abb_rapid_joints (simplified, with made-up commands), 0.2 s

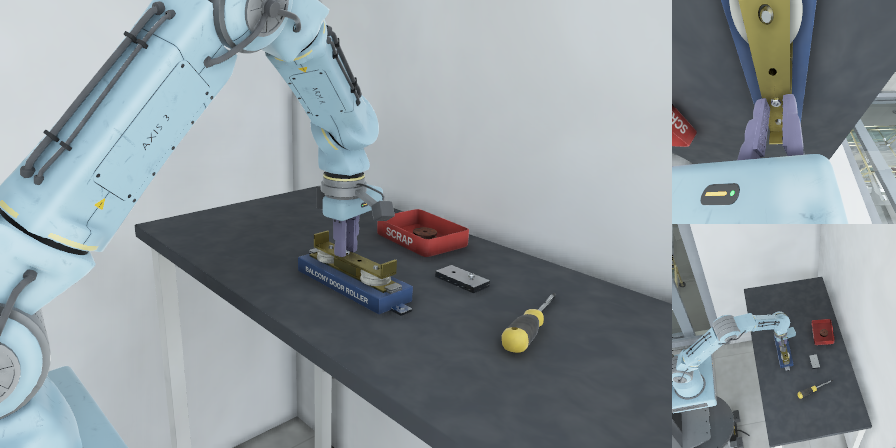R joints 10 37 29 98 -38 60 -88, 576 93 64, -1 0 -100, -98 -18 1, 17. Torso joints 433. Base. Camera 9 -577 412, 60 73 -33, 77 -63 1
MoveAbsJ [9.5,36.6,29.1,97.7,-37.6,60.3,-88.5], v10, fine, tool0;
g_MoveTo 16.9;
Set_torso [433.1];
Set_base [0.0,0.0,0.0];

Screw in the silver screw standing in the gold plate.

MoveAbsJ [14.6,38.3,36.2,97.6,-43.5,62.0,-111.5], v150, fine, tool0;
Set_torso [431.7];
Set_base [-0.2,0.0,0.0];
